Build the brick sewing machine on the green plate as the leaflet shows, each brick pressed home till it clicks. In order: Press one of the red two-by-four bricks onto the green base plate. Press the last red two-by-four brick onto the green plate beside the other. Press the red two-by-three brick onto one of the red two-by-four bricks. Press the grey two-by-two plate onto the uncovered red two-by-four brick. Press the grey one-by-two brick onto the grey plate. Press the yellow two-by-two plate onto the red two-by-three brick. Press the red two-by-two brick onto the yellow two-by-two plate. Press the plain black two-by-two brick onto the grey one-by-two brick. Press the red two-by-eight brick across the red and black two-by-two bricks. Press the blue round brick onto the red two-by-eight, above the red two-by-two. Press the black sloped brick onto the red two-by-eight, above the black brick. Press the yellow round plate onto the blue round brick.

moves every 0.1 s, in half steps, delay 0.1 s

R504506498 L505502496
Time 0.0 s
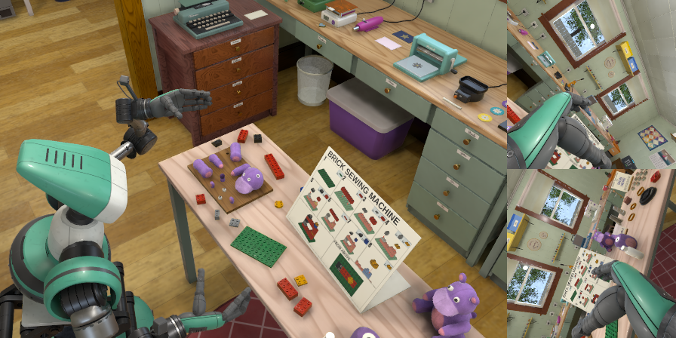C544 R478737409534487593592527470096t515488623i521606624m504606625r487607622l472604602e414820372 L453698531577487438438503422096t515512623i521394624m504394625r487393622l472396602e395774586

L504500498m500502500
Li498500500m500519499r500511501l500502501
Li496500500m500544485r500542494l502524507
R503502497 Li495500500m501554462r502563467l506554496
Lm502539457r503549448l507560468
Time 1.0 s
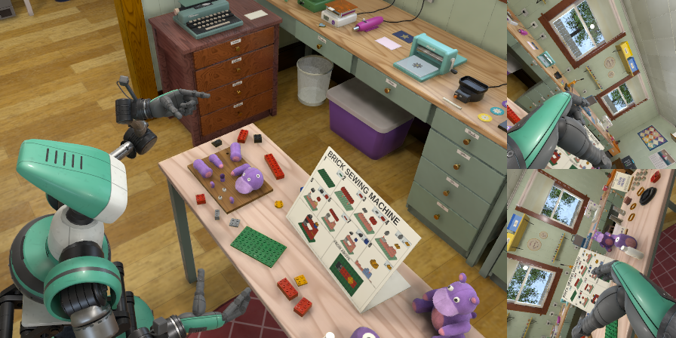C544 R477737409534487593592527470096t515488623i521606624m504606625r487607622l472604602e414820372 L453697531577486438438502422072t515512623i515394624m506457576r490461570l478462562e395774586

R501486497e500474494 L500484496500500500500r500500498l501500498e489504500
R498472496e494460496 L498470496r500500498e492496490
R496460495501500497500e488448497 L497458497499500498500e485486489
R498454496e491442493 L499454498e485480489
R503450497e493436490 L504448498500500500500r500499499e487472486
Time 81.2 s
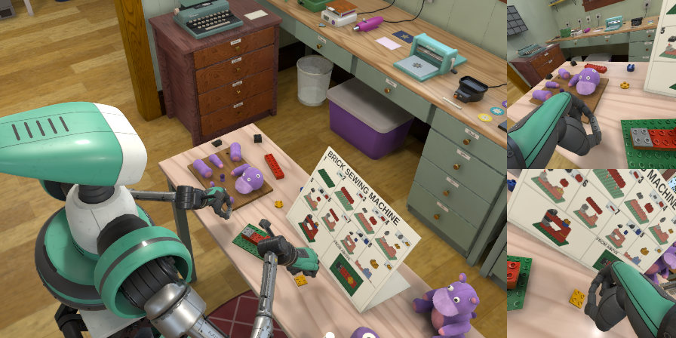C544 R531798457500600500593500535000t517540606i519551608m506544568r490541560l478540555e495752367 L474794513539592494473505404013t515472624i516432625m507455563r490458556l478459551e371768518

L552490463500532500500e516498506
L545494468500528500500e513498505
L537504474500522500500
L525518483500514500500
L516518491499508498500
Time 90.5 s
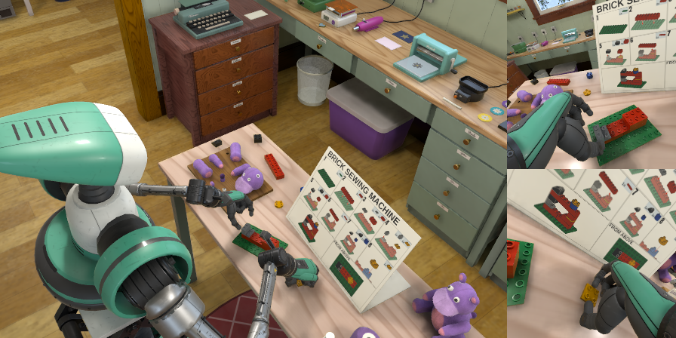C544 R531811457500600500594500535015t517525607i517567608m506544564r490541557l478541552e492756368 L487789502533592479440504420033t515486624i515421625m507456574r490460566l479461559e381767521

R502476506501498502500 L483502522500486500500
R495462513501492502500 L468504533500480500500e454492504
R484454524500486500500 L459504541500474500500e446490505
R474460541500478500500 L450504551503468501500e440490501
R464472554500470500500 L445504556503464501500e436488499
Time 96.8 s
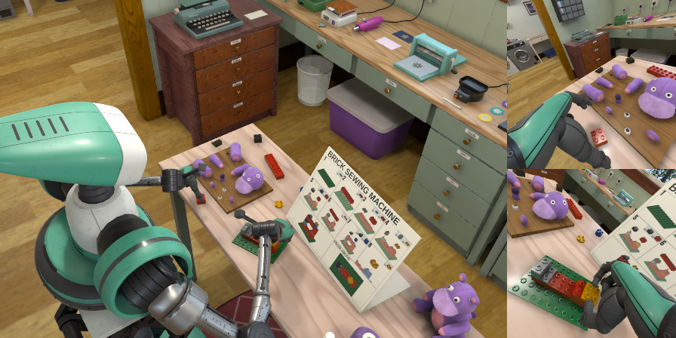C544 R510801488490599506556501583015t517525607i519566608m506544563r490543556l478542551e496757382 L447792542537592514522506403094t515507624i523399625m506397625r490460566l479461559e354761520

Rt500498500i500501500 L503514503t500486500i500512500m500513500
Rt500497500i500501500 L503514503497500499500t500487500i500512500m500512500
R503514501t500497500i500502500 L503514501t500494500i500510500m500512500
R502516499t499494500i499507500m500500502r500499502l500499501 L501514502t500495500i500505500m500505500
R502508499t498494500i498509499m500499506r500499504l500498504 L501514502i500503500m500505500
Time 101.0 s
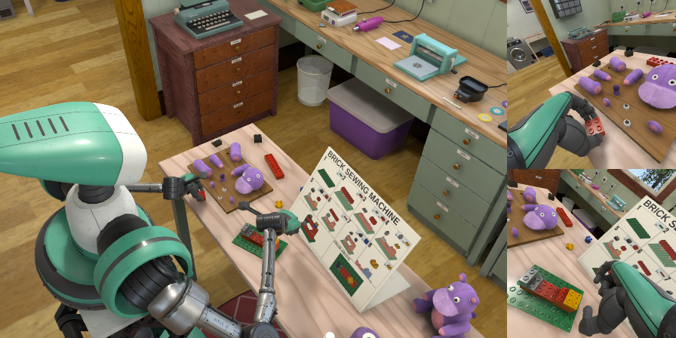C544 R517788486493599509558496581028t516517607i516577608m506544574r490540566l479539559e499753380 L448799541537592512520505402025t515474624i523434626m505434625r490460560l479460554e354761519

R589454480513510490500 L563444449501524502500e532508508
R594452480515510489500 L574454443500526500500e542514502
R595450479515512489500 L578466439500528500500r499499499l500499499e548518495
R594450480514512487500 L581484435500530500500e548518491
R594452480514512487500 L582496433500530500500e547516487
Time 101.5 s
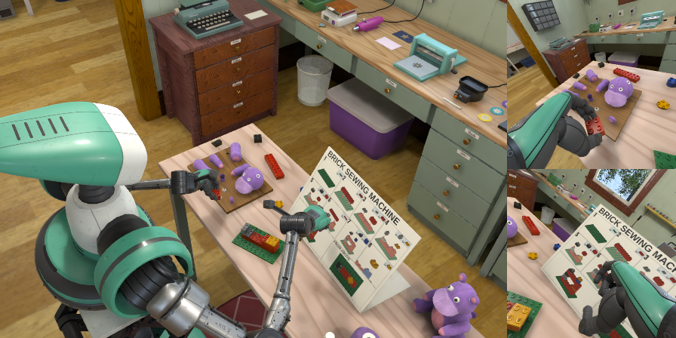C544 R539774481503597522565481574028t516517607i516577608m506544574r490540566l479539559e502747374 L465785527539592505499506400025t515474624i522434626m505434625r490459557l478459552e369766520

R594450482514512487500 L584502432500530500500r500498499e548512484
R594452482514512487500 L584504432499532498500e548510484
R584458482512512488500 L584504432497532499500e548508484
R572466485511510491500 L584504432498532501500e551508483
R556472489508508492500 L585504434500532500500e551504483
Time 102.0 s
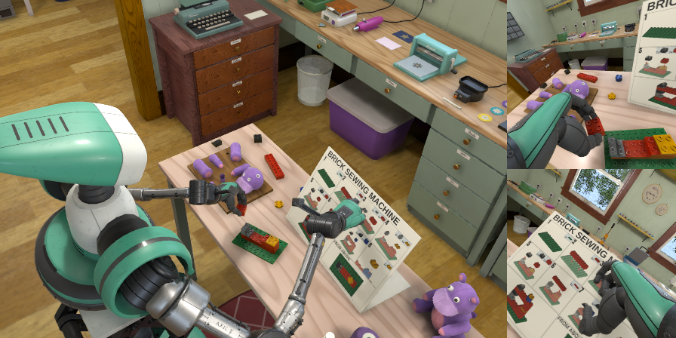C544 R563761476517593533569465563028t516517607i516577608m506544574r490540566l479539559e505743373 L486784508538592494471505404025t515474624i522434626m505434625r490457556l478458551e387770516

R541484494505506496500 L583506435499530498500e549500482
R525490498503502497500 L573508441499526498500e542498482
L561512450499524498500
L546520465500518500500
L530524479500510500500t504459481
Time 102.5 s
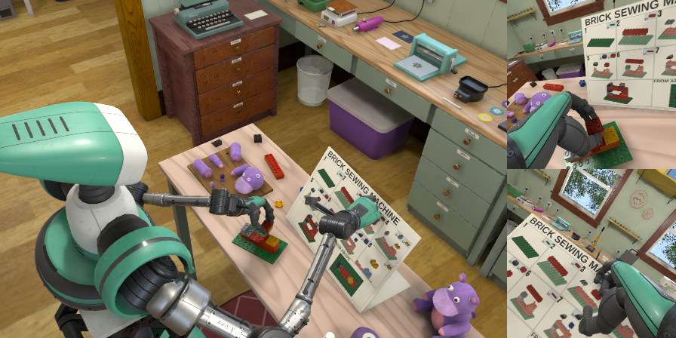C544 R572755474522591536570459559028t516517607i516577608m506544574r490540566l479539559e506742373 L506785491536592484448505415025t515474624i522434626m505434625r490457556l478458551e403769511

L516520491
hold
hold
hold
hold
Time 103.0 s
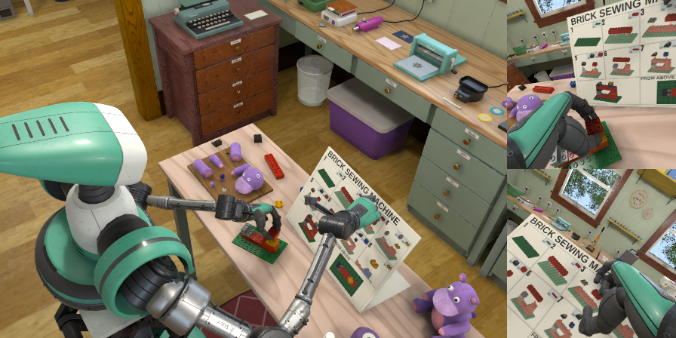C544 R571755474522591536570459559028t516517607i516577608m506544574r490540566l479539559e506742373 L509788488535592482444506417025t515474624i522434626m505434625r490457556l478458551e405769510

hold
R509502501
hold
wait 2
L504514500
L504524500
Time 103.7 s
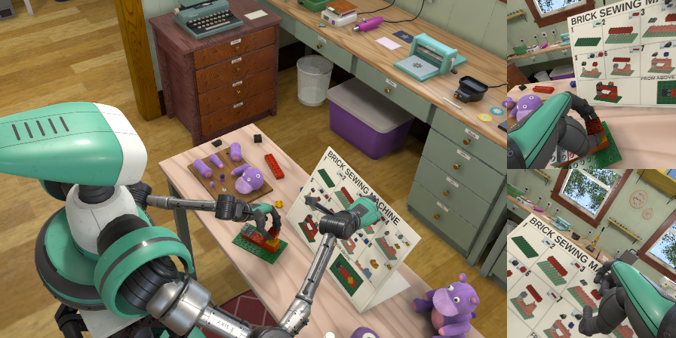C544 R572755474522591536570459559028t516517607i516577608m506544574r490540566l479539559e506741373 L509788488535592482444505417025t515474624i522434626m505434625r490457556l478458551e405769510

L502528499
L502526499
L503522501
L503518501
hold
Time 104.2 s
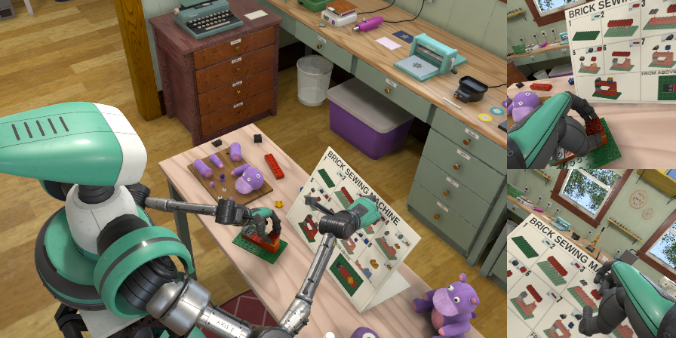C544 R572755474522591536570459559028t516517607i516577608m506544574r490540566l479539559e506741373 L510793488536592482444506417025t515474624i522434625m505434625r490457556l478458551e404770509

R508506503 L503516501t503459481m500519492
hold
hold
L503518501
L503524501
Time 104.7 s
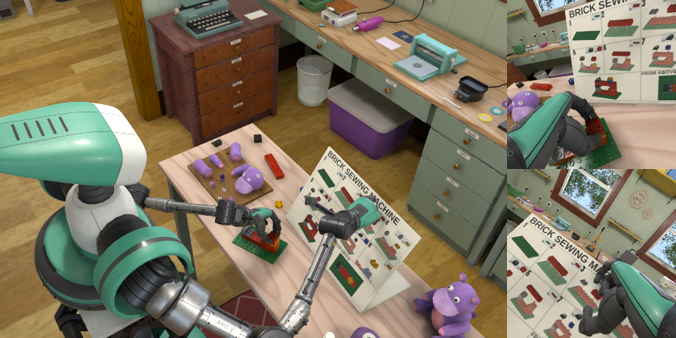C544 R572755474522591536570459559028t516517607i516577608m506544574r490540566l479539559e506742373 L510793488536592482444506417025t515474624i522434625m506434625r490457556l478458551e404770509

L503526501
L503526501
L503526501
L503526501500500504500t505458480m499520491
hold
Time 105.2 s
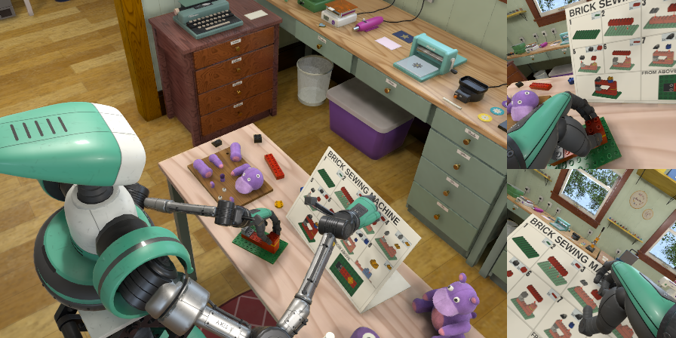C544 R571755474522591536570459559028t516517607i516577608m506544574r490540566l479539559e506742373 L509794488536591482444506417025t516474624i522434625m506434625r490457556l478458551e403770509

hold
L505504502500500500500
hold
hold
hold
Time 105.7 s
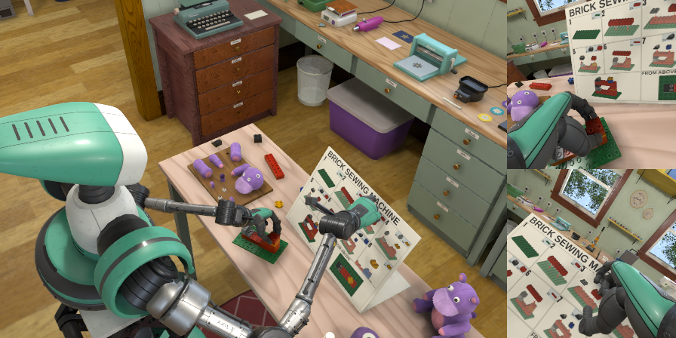C544 R572755474522591536570459559028t516517607i516577608m506544574r490540566l479539559e506742373 L510793488536591482444506417025t516474624i522434626m506434625r490457556l478458551e403770509

hold
L503502501500500500500
hold
hold
hold
R505490502 Lt503466486i499519493m499516493
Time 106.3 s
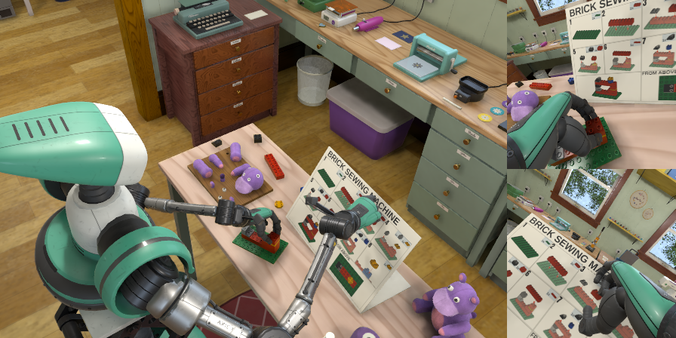C544 R572755474522591536570459559028t516517607i516577608m506544574r490540566l479539559e506742373 L510793488536591482444506417025t516474624i522434626m506434625r490457556l478458551e403770509

R505476502 L503504501t501486497i500507498m500507498
R507462501 L503510501501500502500t500501500i499500500m501500500
R507454501 L502514499502500504500t500501500i499499500m500499500
R507452501 L502510499t500501500i499498500m500498500
R507454501 L503502501t500501500i500498500m500498500
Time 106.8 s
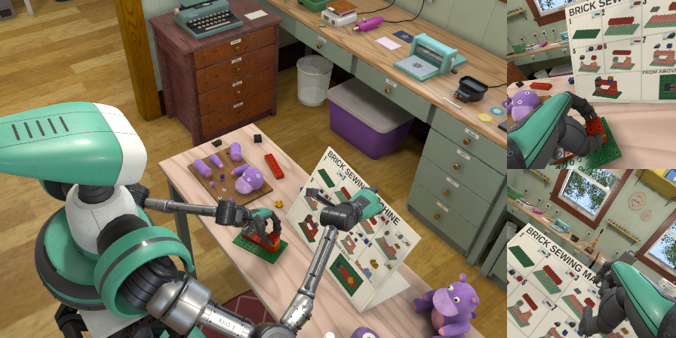C544 R572747474522591536570459559028t516517607i516577608m506544574r490540566l479539559e508739374 L510794488536592482444506417029t516476624i523432626m507433625r490457556l478458551e404770509

R505462502 L503484503t500505500i500495500m500495500r500501501l500500501
R505472502 L503468507t499509500i500491500m500490500r500502504
R505486502 L502460521501498502500t499509500i501491500m500491500r500501503l501502505
L499456539501494502500t499505500r500501506l500501503
L497460564498490501500l500501502
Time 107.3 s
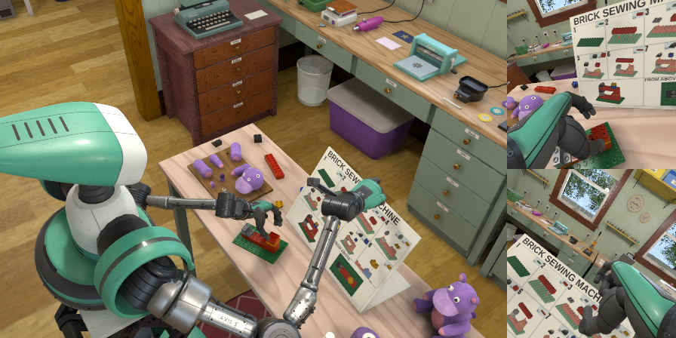C544 R572738474522591536570459559028t516517607i516577608m506544574r490540566l479539559e510736375 L509787490535592483445505417047t515485624i523423626m507423625r490459559l478459553e405769510

L495466585500486500500r500500504l501502503e480492535
L492470594501484502500r500500502l501501504
L492472599501484502500r500500502l501501503
R507502501 L491480602500484500500
L491488602500482500500r500501501l500500501
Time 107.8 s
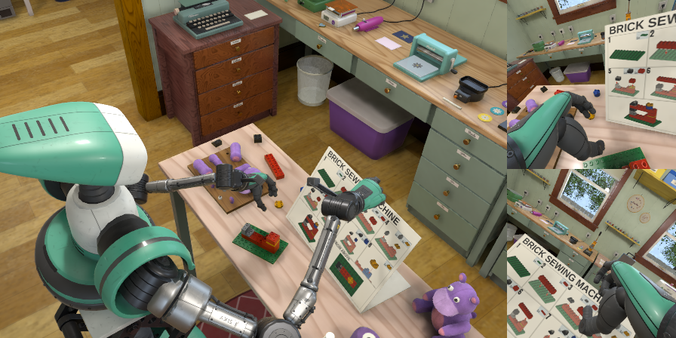C544 R572738474522591536570459559028t516517607i516577608m506544574r490540566l479539559e510736375 L506776514536592487457505410051t515486624i523421626m507421625r490459565l479461559e404766517

L491498602501482502500r500501501e469490530
L492502603503484501500e470488532
L492504603502484499500e469490528
L492504603500482500500e471492525
L492502603500482500500e475490523
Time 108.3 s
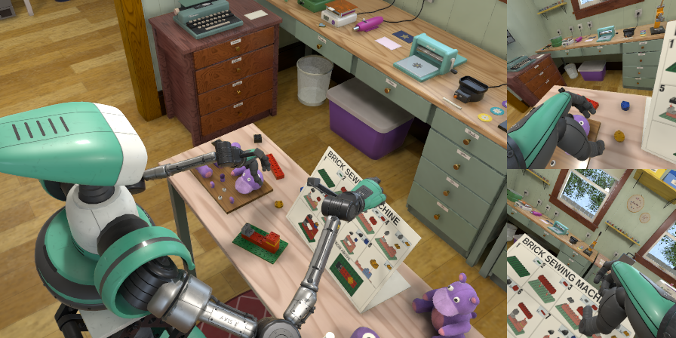C544 R572738474522591536570459559028t516517607i516577608m506544574r490540566l479539559e510736375 L503775541538592493471505404051t515486624i523421626m507421625r490460566l479461560e400763525

L492504603501482502500e477488523
L492504603503482501500
L492506605502482499500
L492514603500482500500
L491522602500484500500
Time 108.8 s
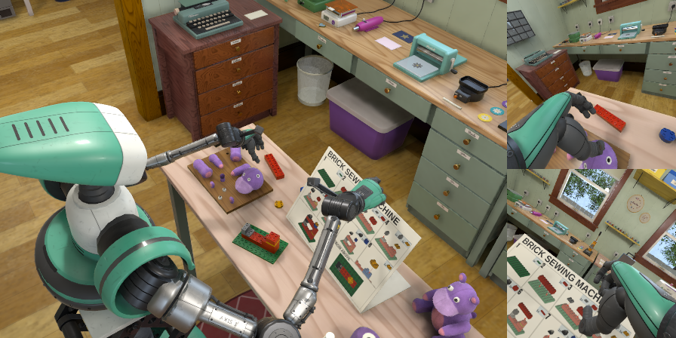C544 R572738474522591536570459559028t516517607i516577608m506544574r490540566l479539559e510736375 L499775569538592500487505401051t515486624i523421626m507421625r490460566l479461560e400758530

L492532599500484500500
L493536596500484500500
L495534587502486499500
L497530575503488501500e485492515
L500524556501490502500
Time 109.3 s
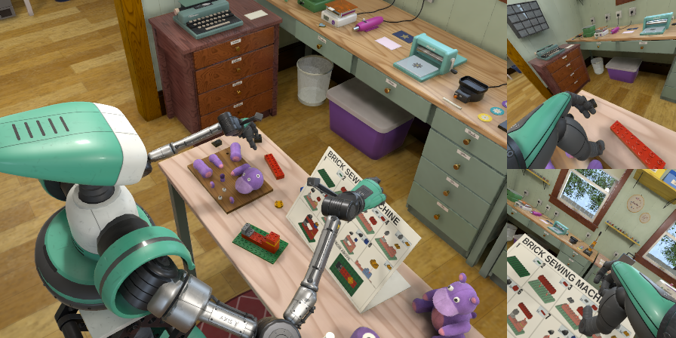C544 R572738474522591536570459559028t516517607i516577608m506544574r490540566l479539559e510736375 L496782591538593504500505400051t515486624i523421626m507421625r490460566l479461560e404754533

L500518541500492500500
L504512524
hold
hold
hold
hold
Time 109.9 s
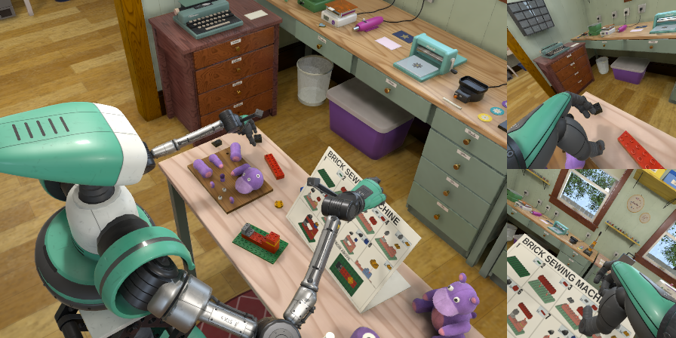C544 R572738474522591536570459559028t516517607i516577608m506544574r490540566l479539559e510736375 L495785600537593507505505400051t515486624i523421626m507421625r490460566l479461560e407752535

hold
L507506506
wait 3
B503503500
B510513500
B520525499
B527534499
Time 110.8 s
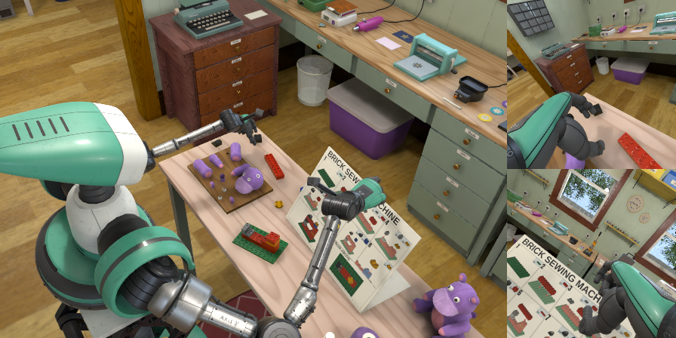C544 R572737475522590537570459559028t516517607i516577608m506544574r490540566l479539559e510736378 L496784601537593508505506400051t515486624i523421626m507421625r490460566l479461560e407752538

L506518519 B530538499
B528536500
B522526499
B512512498
hold
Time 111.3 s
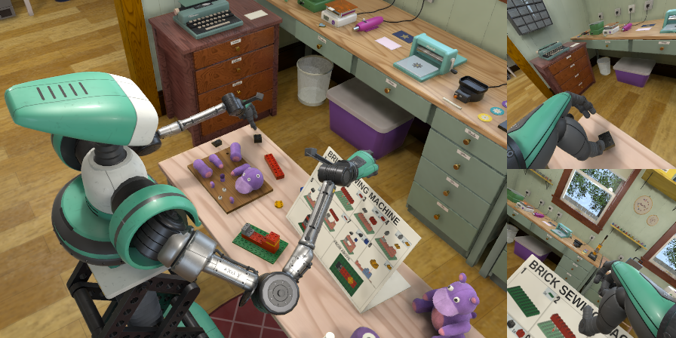C544 R572739505522591535569460560028t516517607i516577608m506544574r490540566l479539559e511736399 L496788630537593505506504400051t515486624i523421626m507421625r490460566l479461560e407752560

L509474459
hold
hold
R497506525
hold
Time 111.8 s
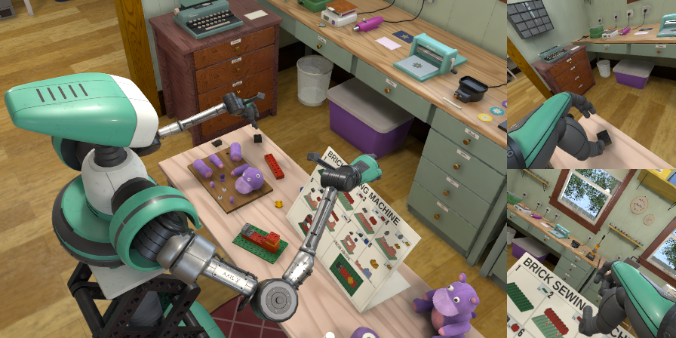C544 R573737498522590537570459559028t516517607i516577608m506544574r490540566l479539559e510736396 L497784625537593508505506400051t515486624i523421626m507421625r490460566l479461560e407753560

hold
hold
hold
R503502501500500500500 L501520502 B500500500
L503542503499500498500
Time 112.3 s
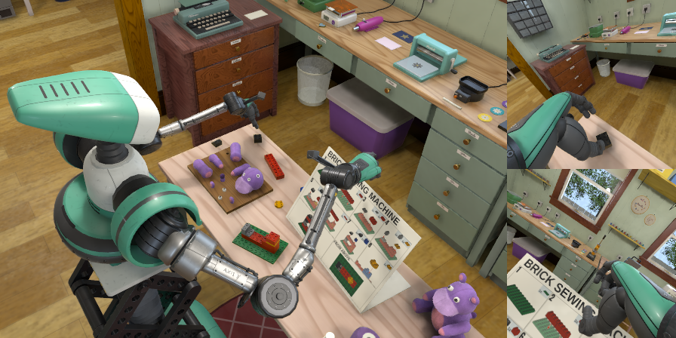C544 R574738499522590536570459559028t516517607i516577608m506544574r490540566l479539559e510736397 L498784626537593507505506400051t515486624i523421626m507421625r490460566l479461560e408753561

L506558498
L507564495
L504566494500498500500
L501564497499498498500
L503556501
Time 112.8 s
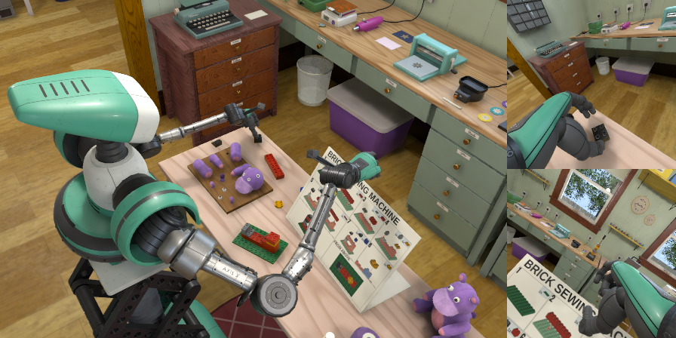C544 R574738500523590536570459558028t516517607i516577608m506544574r490540566l479539559e510736397 L498798626538592507505505400051t515486624i523421626m507421625r490460566l479461560e408756558

L503544503
R504504500 L504524500
L504510498
hold
hold
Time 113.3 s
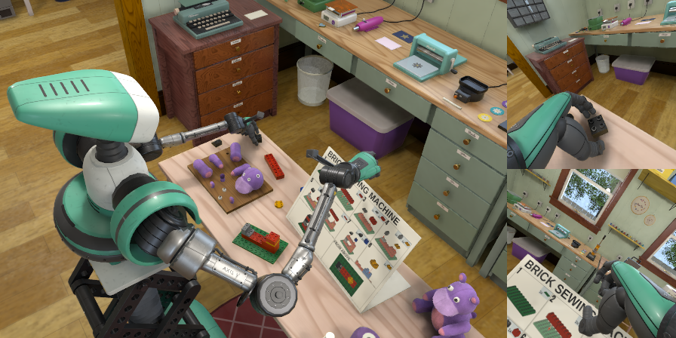C544 R574738500523590536570459558028t516517607i516577608m506544574r490540566l479539559e510736397 L498806626539592507506505400051t515486624i523421626m507421625r490460566l479461560e409757556

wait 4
L504504498
hold
L504506500
hold
Lt500495500i500505500m500505500
hold
